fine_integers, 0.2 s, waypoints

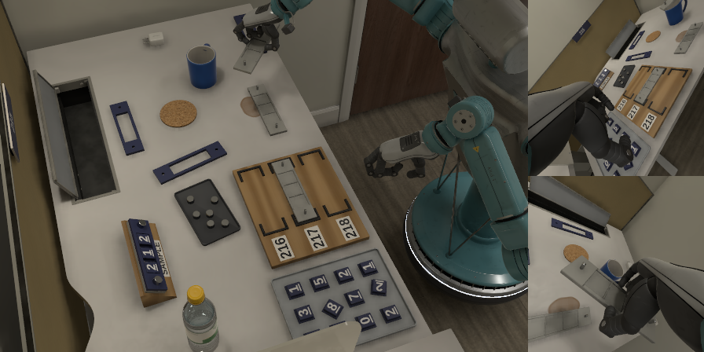R 655 -339 178, 0 -1 -100, 74 -67 1, 26, tips 16 20 108, 16 76 108, 6 45 63. L 544 184 228, 0 0 -100, -93 36 0, 36, tips 15 -12 112, 15 -82 113, 6 -44 74. Base. Camera 1051 833 1228, -21 -58 -79, -94 33 0
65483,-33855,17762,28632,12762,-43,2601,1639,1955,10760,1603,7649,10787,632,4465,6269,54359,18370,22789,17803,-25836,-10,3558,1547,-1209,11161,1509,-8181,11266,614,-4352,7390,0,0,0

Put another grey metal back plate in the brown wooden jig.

67324,-28020,16062,27855,14514,58,1093,1624,3783,9979,1922,5820,10064,623,4421,6292,54325,18375,22827,17801,-25838,7,3573,1551,-1242,11189,1512,-8176,11271,616,-4354,7401,3,-2,0
